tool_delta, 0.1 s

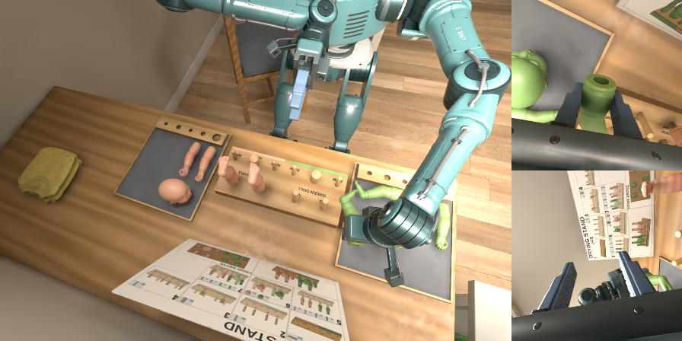R 45 438 353, -29 30 -91, 4 95 30, 56. L 179 634 135, -9 99 13, -99 -11 12, 35. Base. Camera 755, -8 90 44, 100 8 0

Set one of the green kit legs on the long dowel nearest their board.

R473516499501499482500 L471517478491491485466 B500500500
